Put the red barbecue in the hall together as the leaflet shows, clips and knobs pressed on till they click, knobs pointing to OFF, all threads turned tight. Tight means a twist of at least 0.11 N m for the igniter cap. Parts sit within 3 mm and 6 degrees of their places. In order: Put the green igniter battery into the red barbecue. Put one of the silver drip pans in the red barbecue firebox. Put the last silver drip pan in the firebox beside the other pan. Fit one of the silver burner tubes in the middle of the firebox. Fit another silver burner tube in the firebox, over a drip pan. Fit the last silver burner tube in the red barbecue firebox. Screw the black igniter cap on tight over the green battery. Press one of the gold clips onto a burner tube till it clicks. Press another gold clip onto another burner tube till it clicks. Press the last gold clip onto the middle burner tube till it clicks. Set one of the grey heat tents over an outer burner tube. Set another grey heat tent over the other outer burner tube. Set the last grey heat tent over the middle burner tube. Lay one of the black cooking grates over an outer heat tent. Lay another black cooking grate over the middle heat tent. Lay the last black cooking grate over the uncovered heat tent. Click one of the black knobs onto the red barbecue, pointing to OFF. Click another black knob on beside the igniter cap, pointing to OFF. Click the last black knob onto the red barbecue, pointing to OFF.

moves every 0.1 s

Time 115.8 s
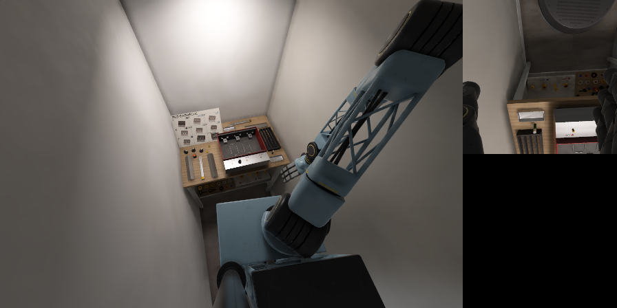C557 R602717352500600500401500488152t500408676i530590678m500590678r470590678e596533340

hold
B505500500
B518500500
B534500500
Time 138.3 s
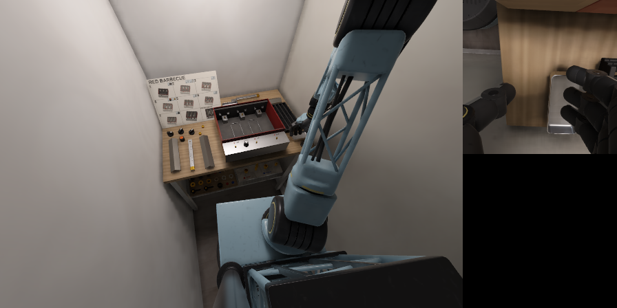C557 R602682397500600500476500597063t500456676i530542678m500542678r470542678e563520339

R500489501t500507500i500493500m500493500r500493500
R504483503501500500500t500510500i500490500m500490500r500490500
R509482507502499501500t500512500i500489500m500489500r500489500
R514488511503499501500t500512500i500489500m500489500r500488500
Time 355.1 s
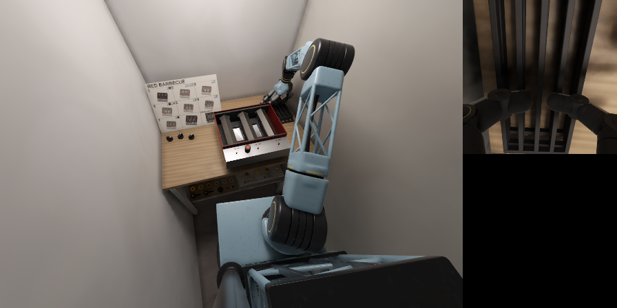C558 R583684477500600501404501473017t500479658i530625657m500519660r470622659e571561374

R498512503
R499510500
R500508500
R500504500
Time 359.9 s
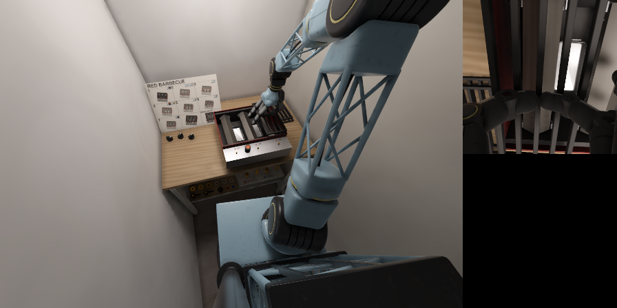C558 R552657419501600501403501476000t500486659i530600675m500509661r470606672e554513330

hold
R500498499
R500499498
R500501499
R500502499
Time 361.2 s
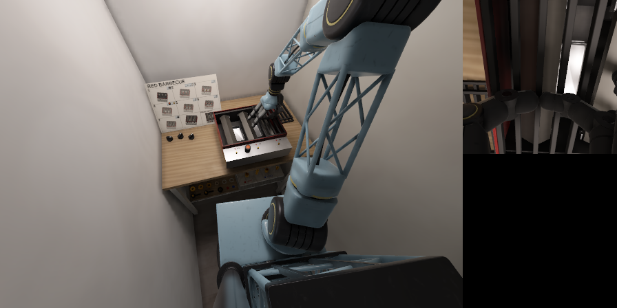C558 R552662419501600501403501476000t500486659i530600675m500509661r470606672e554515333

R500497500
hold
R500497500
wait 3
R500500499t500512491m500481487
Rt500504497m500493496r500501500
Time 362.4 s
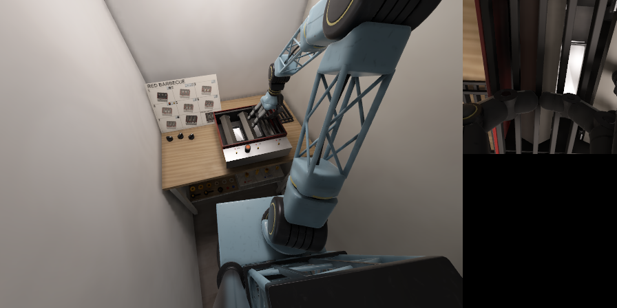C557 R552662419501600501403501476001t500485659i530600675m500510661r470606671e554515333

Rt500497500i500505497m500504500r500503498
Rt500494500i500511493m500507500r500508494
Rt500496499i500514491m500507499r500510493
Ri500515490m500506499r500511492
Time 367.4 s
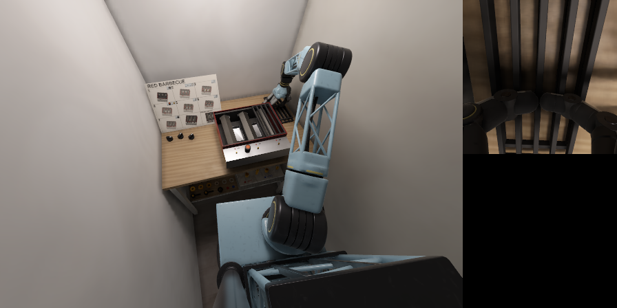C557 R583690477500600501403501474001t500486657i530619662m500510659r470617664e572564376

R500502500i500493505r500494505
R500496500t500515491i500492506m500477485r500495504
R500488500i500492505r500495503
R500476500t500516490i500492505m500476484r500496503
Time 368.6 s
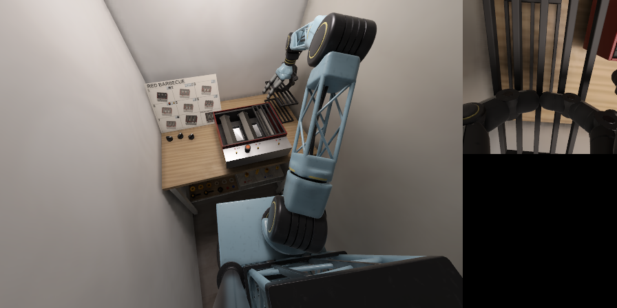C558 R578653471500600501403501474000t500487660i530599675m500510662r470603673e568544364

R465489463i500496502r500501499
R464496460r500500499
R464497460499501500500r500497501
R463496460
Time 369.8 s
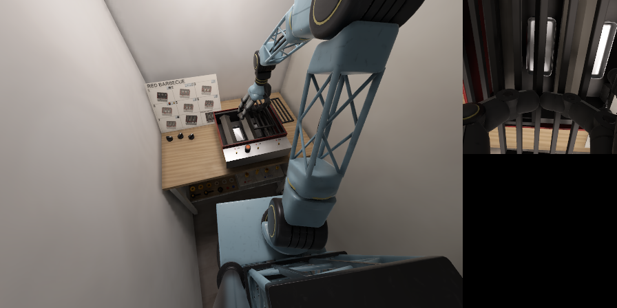C558 R533652422501600501403501476000t500487660i530595676m500510662r470594676e548514332

R468497465
R474501472
R481505480
R490509489
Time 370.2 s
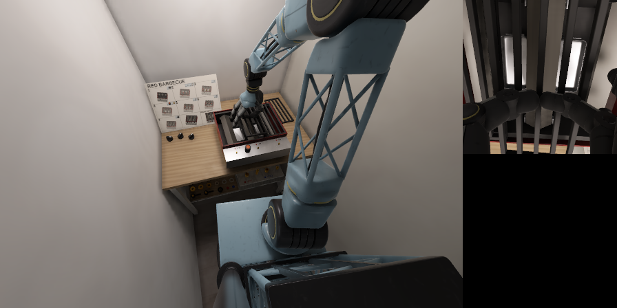C558 R523654412501600501403501475000t500487660i530595676m500510662r470594676e544510326

R497509496
R501506499
hold
hold
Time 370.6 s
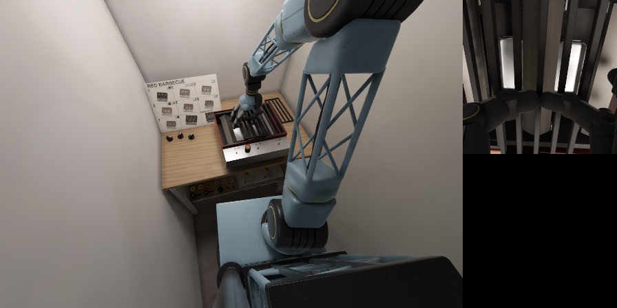C558 R523657411501600500403501475000t500487660i530595676m500510662r470594676e543511327

hold
hold
hold
R500497500501500499500
R500498500502500497500
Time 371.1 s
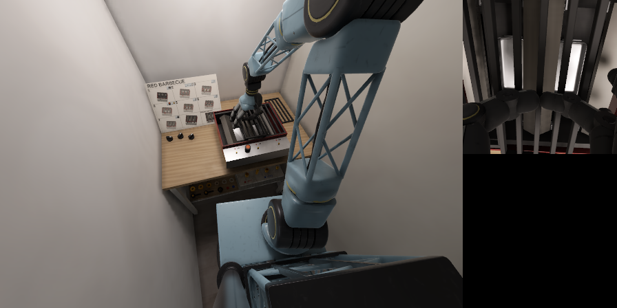C558 R523657412501600501403502476000t500487660i530595676m500510662r470594676e543511327

R500500500
R499502499501500498500
R500503499
R500503499
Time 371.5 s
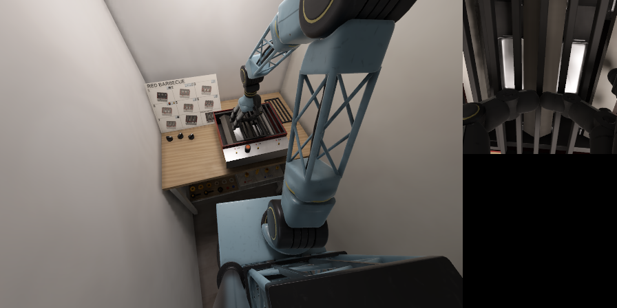C558 R523659412504600502403504476000t500487660i530595676m500510662r470594676e542511328

R500503500
R501503500
R500503499
R500503499
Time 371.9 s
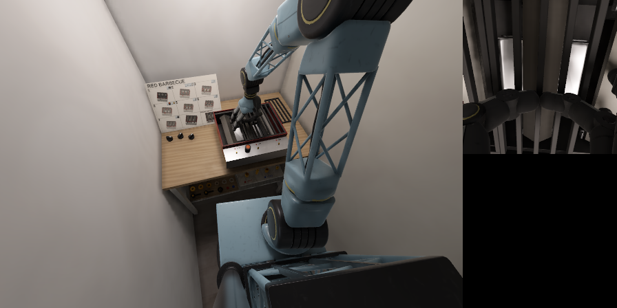C558 R523662412504600502403504476000t500487660i530595676m500510662r470594676e541512329

R500503499
R500503500
R500497500
hold
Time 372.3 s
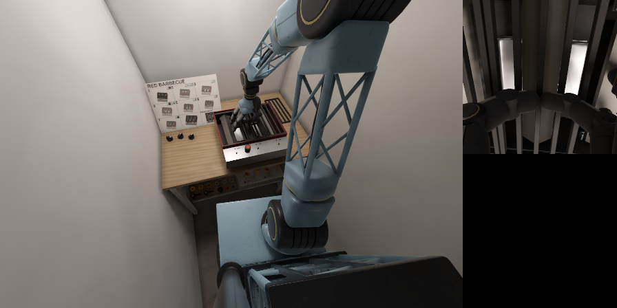C558 R523662412504600502403504476000t500487660i530595676m500510662r470594676e541513329

hold
hold
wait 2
R500500500t500510493m500484490
Rt500501499m500498499
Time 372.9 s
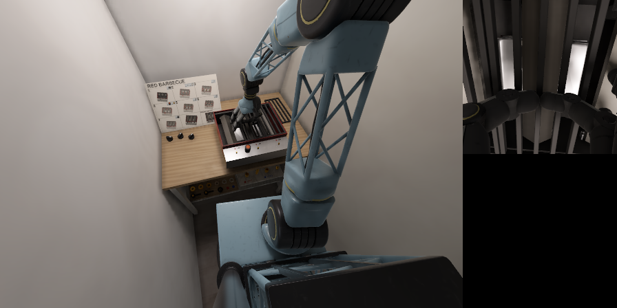C557 R523662412504600502403505476000t500487660i530595676m500510662r470594676e541513330

Rt500499500m500501500
hold
Rt500498500m500502500
Ri500505497m500502500r500506497
Rt500495499i500513493m500505499r500514493
Rt500494499i500519489m500507499r500517491
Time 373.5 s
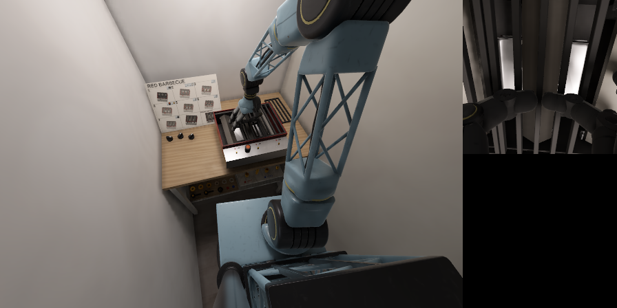C557 R523662412504600502403504476006t500484659i530603672m500513661r470604672e541513330

Ri500519488m500507499r500516490
Rt500498499i500515489r500515489
Ri500511492r500512490
Ri500507494r500509493
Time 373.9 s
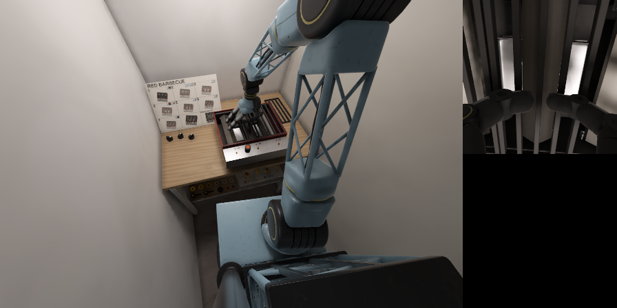C557 R523662412504600502403504476014t500481658i530622659m500518660r470621660e541513330

R500496500
R500488500m500501501
R505481504i500501499m500499500
R514477513
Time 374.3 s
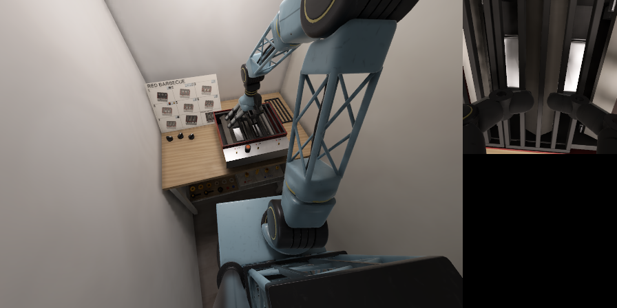C557 R524657413504600502403505476015t500481658i530624657m500519660r470625657e542511328

R526481526
R537490538499501501500m500499500
R544498545
R547501547
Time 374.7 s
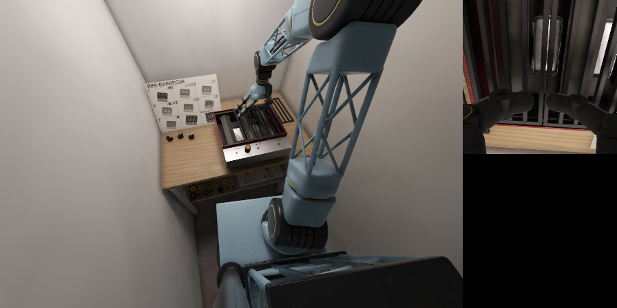C558 R539653428503600501403503476014t500481658i530624657m500518660r470624657e548515333

R547500546500500501500
R546500546
R547501546
R546501546500500500500
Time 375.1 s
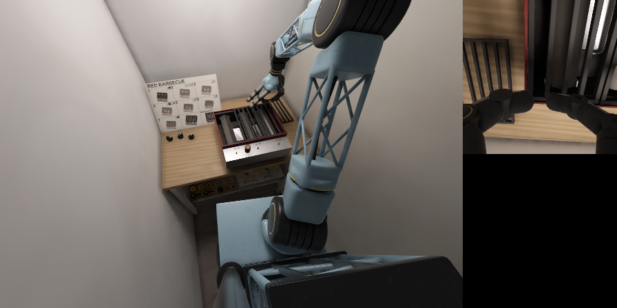C558 R558653447502600500403502476013t500481658i530624657m500517660r470624657e557524345

R546500546
R546501547501500501500
R545504545
R544510543
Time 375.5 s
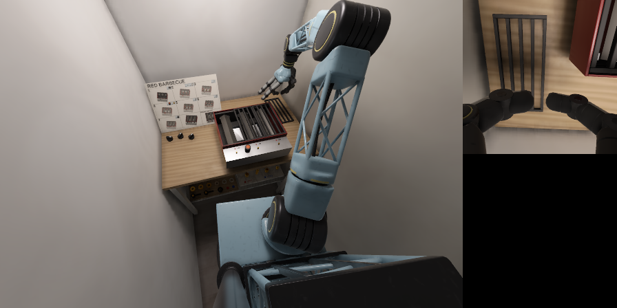C557 R577653466500600500403500476013t500481658i530624657m500517660r470624657e567538358

R535524535
R519545519
R505558505
R498560499
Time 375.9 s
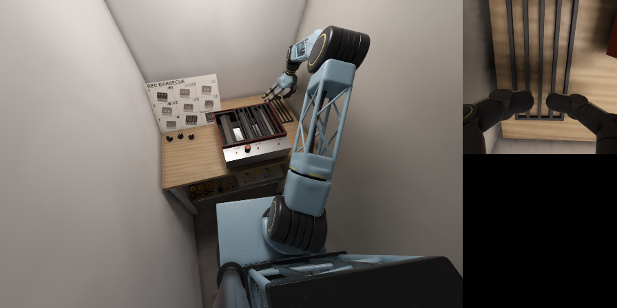C558 R585672473500600500403500476013t500481658i530624657m500517660r470624657e572552369

R498552499501500500500
R498541500
R499527499
R499512499
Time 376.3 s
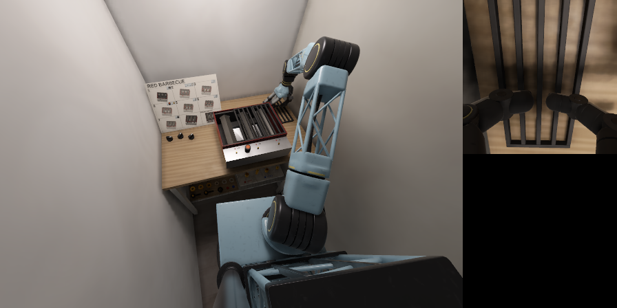C558 R585687473500600500403500476013t500481658i530624657m500517660r470624657e574560373

hold
hold
hold
R499507500t500498500m500502500
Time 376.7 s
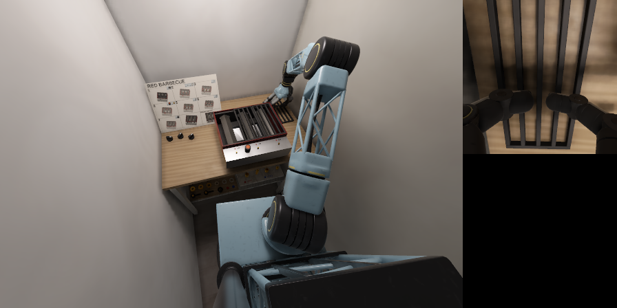C558 R585687473500600501403501476013t500481658i530624657m500517660r470624657e574560373

R499514499
R500517499
R500512499
R500506500
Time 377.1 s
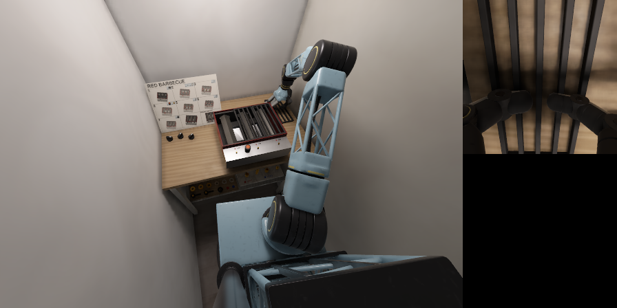C557 R584692473500600501403501476016t500479657i530624657m500518659r470624657e574562375

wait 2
Rt500503501m500498501
Rt500505501m500497501
Rm500497501
Rt500503501m500497502
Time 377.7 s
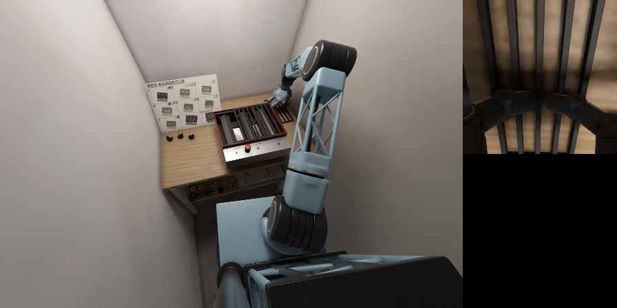C557 R584692473500600501403501476008t500484657i530624657m500515659r470624657e574563375

Rt500503501m500497502
Rm500497501
Rt500501500m500496501
Rt500498500m500496500
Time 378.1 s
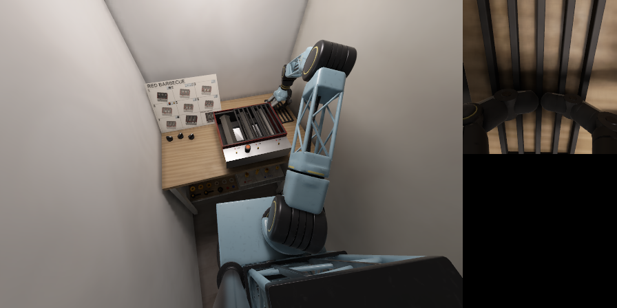C557 R584692473500600501403501476001t500486658i530624657m500511660r470624657e574563375

Rt500499500m500499500
Rt500505497i500497503m500493495r500498501
Rt500512494i500494505m500485490r500495504
Rt500516491i500493506m500478485r500493506
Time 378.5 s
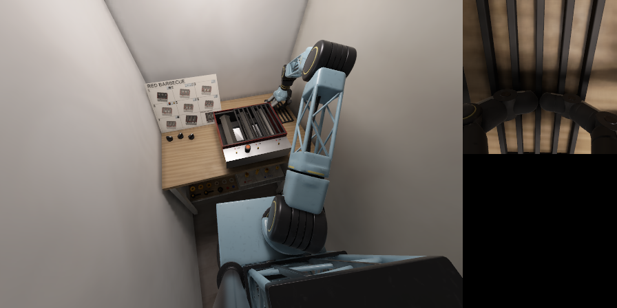C557 R584692473500600501403501476001t500485657i530623658m500510659r470623659e574563375

R500499499t500515491i500492506r500492506
R500492499t500516490i500492506m500477484r500492506
R500483500i500492506r500492506e494491496
R500471501t500516490i500492505m500475483r500492505e493486494
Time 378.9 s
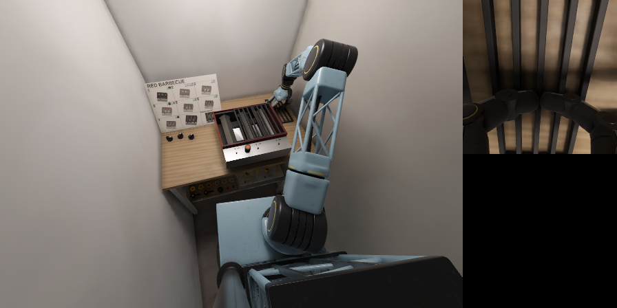C558 R584690473500600500403500476000t500487659i530612667m500510660r470613667e573561374

R499460501t500517489i500492505r500492505e495481490
R501451500i500492505m500475482r500492505e498478488
R501447499t500517487i500492505r500492505
R500445500i500492504
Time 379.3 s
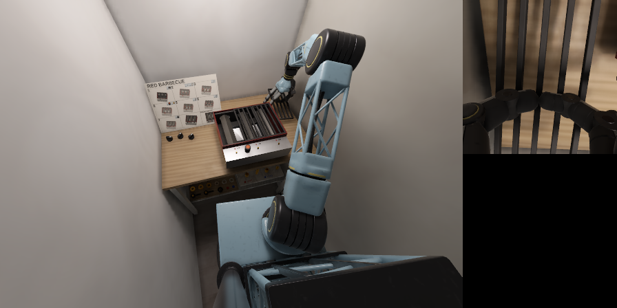C558 R584673473500600501403501476000t500486660i530603673m500509661r470603673e572553369

R496447497
R490454492t500517489m500478486r500499500
R480466485i500497501
R476481482r500499500
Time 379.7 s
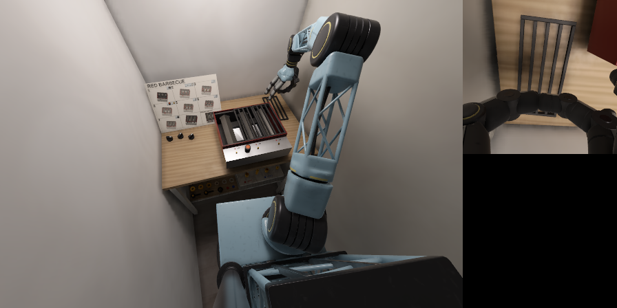C558 R580654470500600501403501476000t500489658i530596676m500505658r470599675e569543362

R484493488r500497501
hold
Rr500497501
R500500501499500500500t500514491i500494502m500481488r500494503
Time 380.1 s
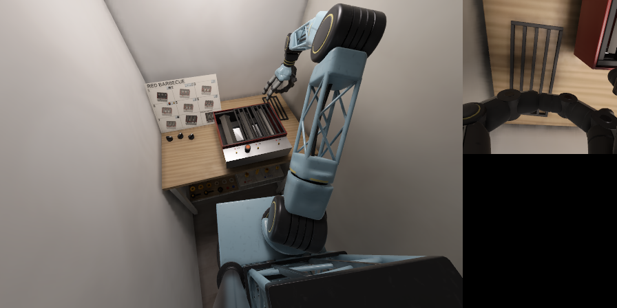C558 R576653467500600501403501476000t500489658i530595676m500506658r470596676e567539360

Rt500510493i500491504m500487492r500491504
R500501500t500506496i500491503m500493496r500491504
Rt500501498i500491503m500499499r500491503
Rt500500498i500503499m500501500r500501499
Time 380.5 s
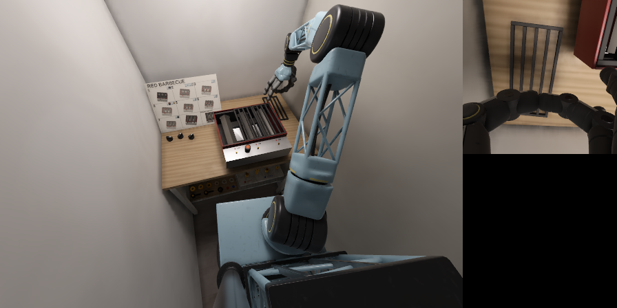C558 R576653467501600500403501476000t500488658i530585680m500507658r470586680e567540360

Rt500500498i500514495m500501500r500512495
R500498500t500500498i500515494m500501500r500516493
R500491500t500497499i500517492m500505501r500517492
R500484503t500493500i500517491m500510502r500523486
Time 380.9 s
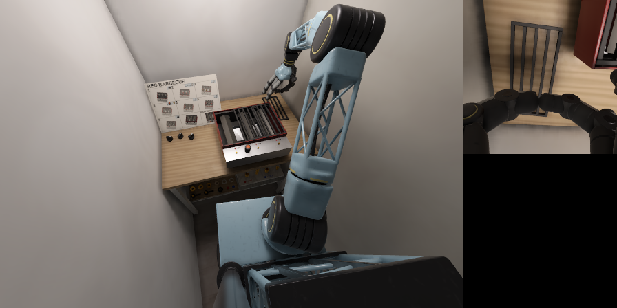C558 R576651467501600500403501476000t500486657i530600674m500509659r470600674e567539360

R502481510500501500500t500491501i500516490m500511502r500523484
R503491518500502500500t500494501i500515489r500516489
R504519522500502500500i500511491m500503500r500509492
R504546521500503500500i500510492
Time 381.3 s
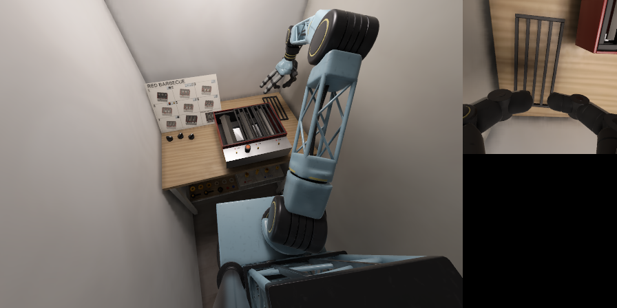C557 R577649473500600500402501478017t500479658i530619662m500519661r470622659e567544364

R503561515t500501500m500499500
R502562509500502500500t500501500m500499500
R501558504501502500500r500501500
R501552502
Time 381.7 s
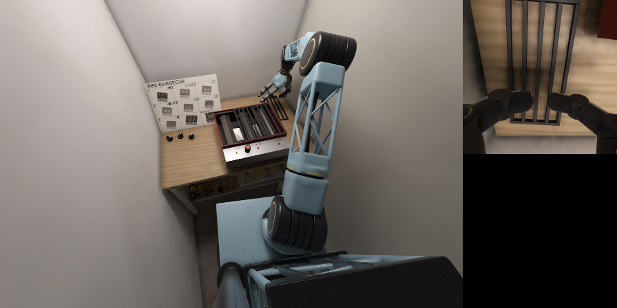C557 R578673478500600499402500482015t500480658i530625657m500518660r470625656e568557373

R501542500501501500500t500501500m500499500
R501529499
R501514500
R500504500
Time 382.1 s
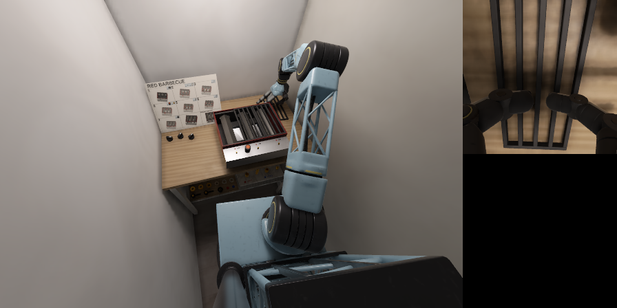C558 R578687478500600500402500483014t500480658i530625657m500518660r470625657e569563376

hold
hold
R500508499t500498500m500502500
R501515499
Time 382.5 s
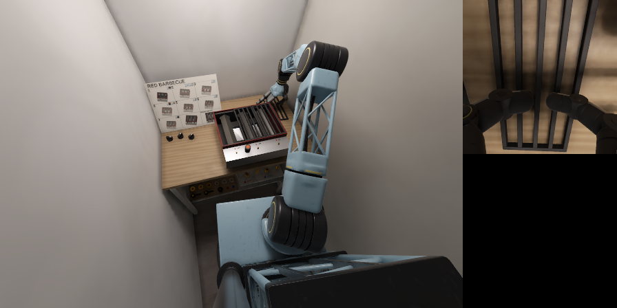C557 R578687478500600500402500482014t500480658i530625657m500518660r470625657e569564377

R501517500
R500512500
R500507499
hold
hold
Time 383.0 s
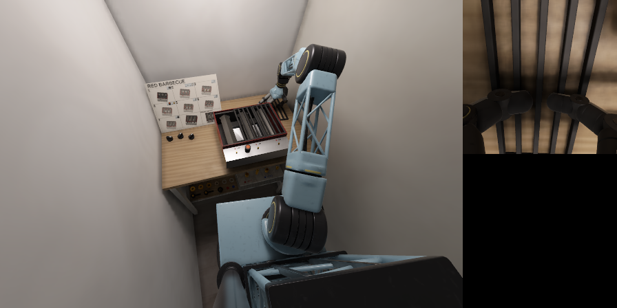C557 R579692478500600500402500483016t500479657i530625657m500518659r470625657e570566378

Rt500499501
Rt500501501m500500501
Rt500505501m500496501
hold
Rm500496501
Rt500503501m500496501
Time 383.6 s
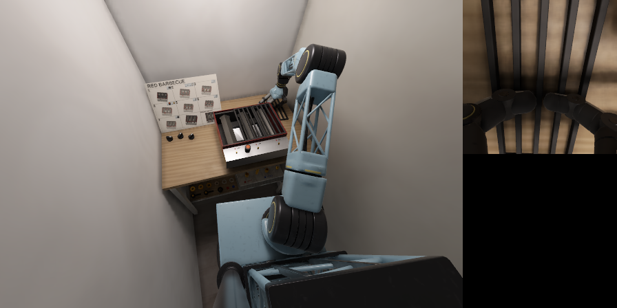C557 R579692478500600500402500483007t500484657i530625657m500514659r470625657e570566378

Rt500503501m500496501
Rt500503500m500496500
R499502500t500504500m500495500
Rt500501499i500499501m500496498
Rt500507495i500496503m500487492r500496503
Rt500513491i500493506m500479485r500493506
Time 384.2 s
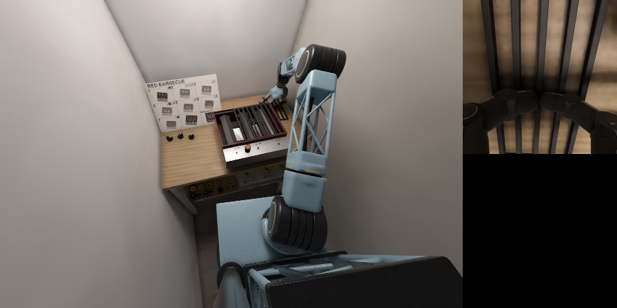C557 R579692478500600500402500483001t500486658i530623658m500510660r470624658e570566378

Rt500515490i500493506m500477483r500493506
R500501500t500516490i500492506m500476483r500492506
R500495500i500492506r500492506
R500487500i500492506r500492506
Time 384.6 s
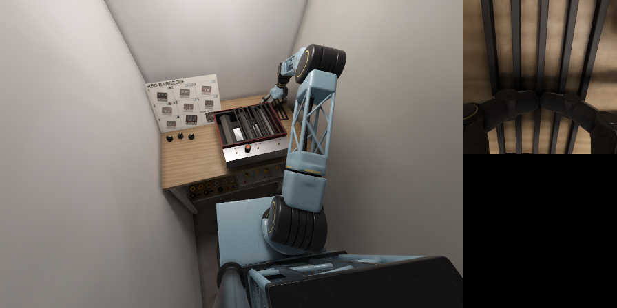C558 R579692478500600500402500483000t500487658i530614666m500510661r470614666e570566377

R500476500i500492505m500475482r500492505
R500465500i500492505r500492505
R500455500
R500450500i500494503r500494503
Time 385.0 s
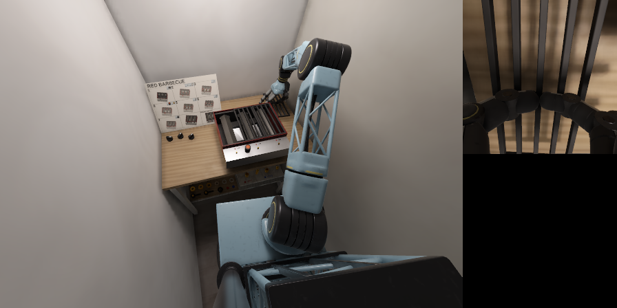C558 R579681478500600500402500482000t500487659i530605672m500510661r470605672e569560374

R500446500
R499446499i500495502r500495502
R494448496i500495502r500495502
R486453489i500495502r500495502
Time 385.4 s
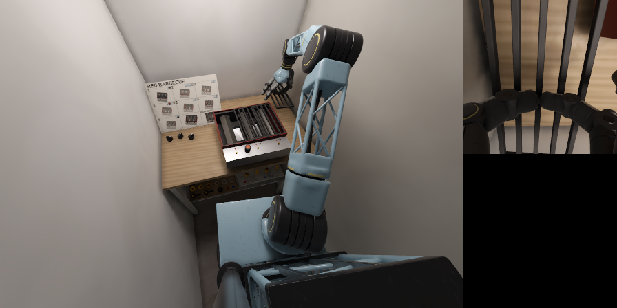C558 R578660477500600500402500483000t500487659i530598675m500510661r470598675e568551369

R475466479
R467480471
R462491467500499499500e479469477
R461495466e478471478
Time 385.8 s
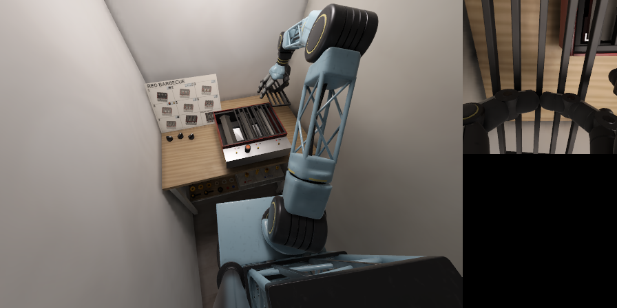C558 R566652467501600501402501482000t500487659i530596676m500510661r470596676e562538359

R460496465500499500500
R461496465
R462496466499499501500
R461497466
